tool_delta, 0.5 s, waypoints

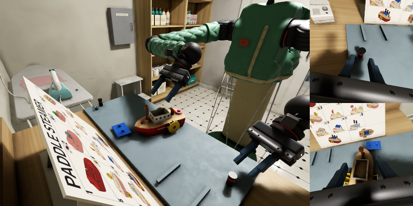R 23 251 522, -58 63 -52, -68 -1 74, 72. L 241 339 270, -71 64 -29, -38 0 93, 35. Camera 1300, 0 48 88, 100 -1 0

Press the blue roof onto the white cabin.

R545572555553502459500 L499500501500500500500
